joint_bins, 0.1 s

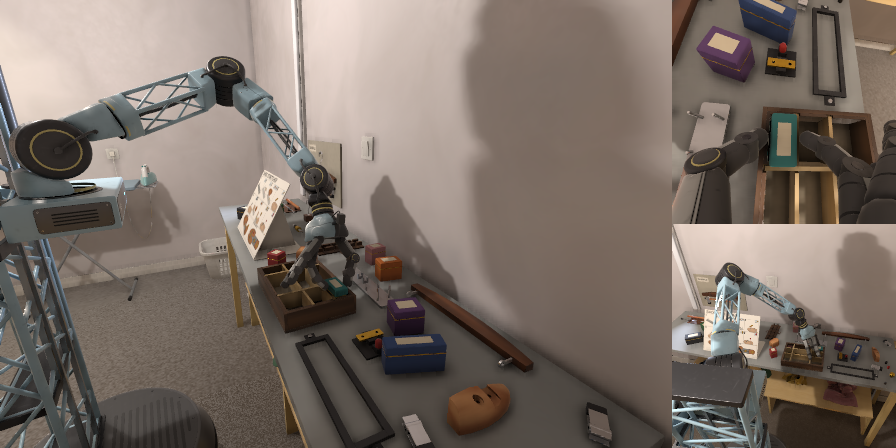R joints -19 66 -53 107 31 25 145, 622 -364 78, -12 -54 -83, -99 9 9, 42, tips 0 -34 176, 30 124 157, 0 32 178, -30 124 157. Torso joints 596. Camera 251 -1014 463, 48 83 -30, 86 -51 -2

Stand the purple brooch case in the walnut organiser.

127 126 127 129 127 129 128 71 128 128 128 128 128 128 128 128 128 128 128 128 128
